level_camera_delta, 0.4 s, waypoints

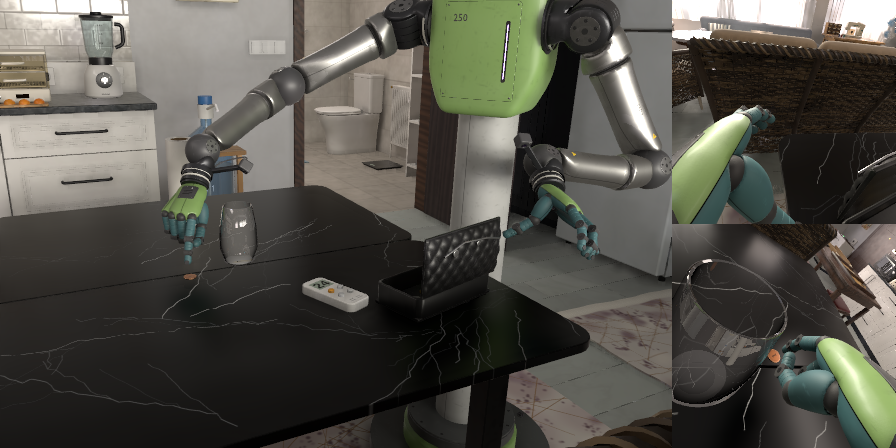R -284 434 1137, -1 99 -10, -14 -10 -98, 0, tips 33 78 94, 29 110 121, 5 40 64, -10 37 59, -22 38 55. L 376 363 1011, -52 70 -49, -58 13 80, 96, tips 15 32 111, 21 -125 111, 4 -126 112, -12 -126 109, -30 -122 87. Camera 1223, 1 31 95, 100 -2 0

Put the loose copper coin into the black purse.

R502504496t500500500i500500500m500500500r500500500l500500500 L500500500500500500499t500500500i500500500m500500501r500500500l500500500
